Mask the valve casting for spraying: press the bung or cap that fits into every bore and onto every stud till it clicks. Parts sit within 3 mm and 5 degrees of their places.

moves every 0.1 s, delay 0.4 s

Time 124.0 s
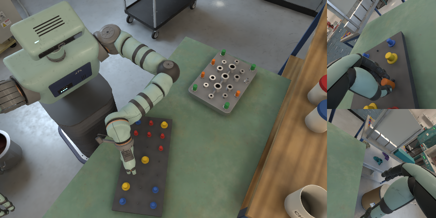C560 R408646278500600500550500414081t513490603i518589604m503590605e331638306 L472718312500600500460500592007t513472604i520451605m505453605e508675394

L531473526500491500500t502486495i498508497m500507497
L539485532500490500500t502484494i498509496m500508496
L543494535500489500500t502482493i498510496m500509496
L544498535501489500500
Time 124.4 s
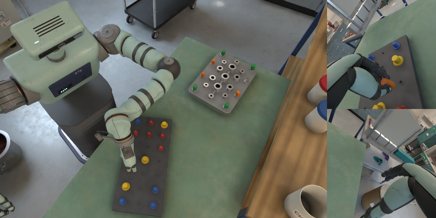C560 R408646278500600500550500414081t513490603i518589604m503590605e331638306 L473713313500600500459500591006t513471604i521452605m505453605e509670396

L544499535501490500500t503481493i497510496m499510495
L543499536500490500500
L543499536500489500500
L543499535501489500500
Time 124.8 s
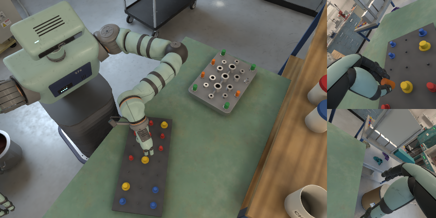C560 R408646278500600500550500414081t513490603i518589604m503590605e331638306 L488703325500600499447501585006t512471604i521452605m506452605e517665411

L543499535501489500500
L543499535501490500500
L543498535501490500500
L543498535500489499500
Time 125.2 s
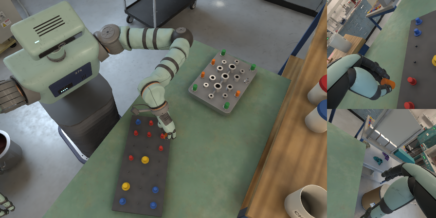C560 R408646278500600500550500414081t513490603i518589604m503590605e331638306 L509703342500600499433501574006t512471604i520452605m506452605e522664429

L542498534500489499500
L543498534500490500500
L542499535500490500500
L542499535501489499500
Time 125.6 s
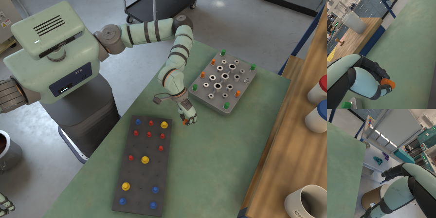C560 R409646278500600500550500414081t513490603i518589604m503590605e331638306 L529703357499600500422499562006t512471604i520452605m506452605e523664446

L542498534501489499500
L542498534500490500500
L542499535500490500500
L542498535500490499500
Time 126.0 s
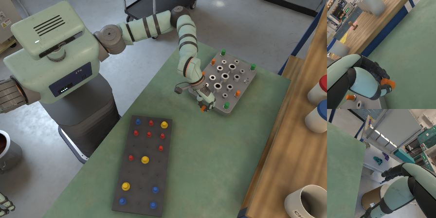C560 R409646278500600500550500414081t513490603i518589604m503590605e331638306 L545703371499600499414500551006t512471604i520452605m506452605e521663460

L542498534500490499500
L542499534500489499500e501500498
L542499534500489499500
L541498534501490499500
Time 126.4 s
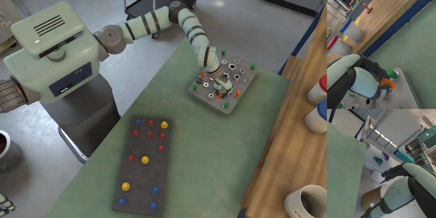C560 R409646278500600500550500414081t513490603i518589604m503590605e331638306 L564703386499600500407499536006t512471604i520452605m506452605e518662467

L538499531501490499500
L535499528500491499500
L525500520500494499500
L515500513
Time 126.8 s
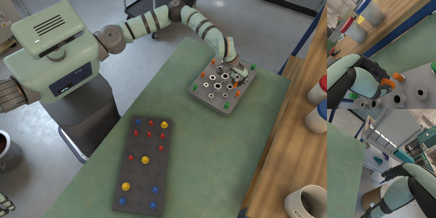C560 R409646278500600500550500414081t513490603i518589604m503590605e331638306 L586703403499600499402499519006t512471604i520452605m506452605e518662468

L507499506500499498500
L501498502500499499500t503488496i499507498m499507497
hold
Li498508497
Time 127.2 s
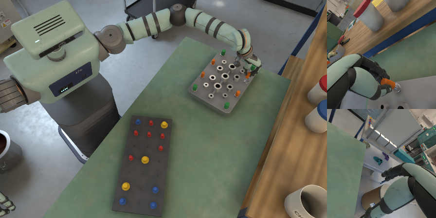C560 R409646279500600500550500414081t513490603i518589604m503590605e331638306 L601704416499600500400499506006t512471604i520452605m506452605e520665464

hold
hold
L498498499
L497498499
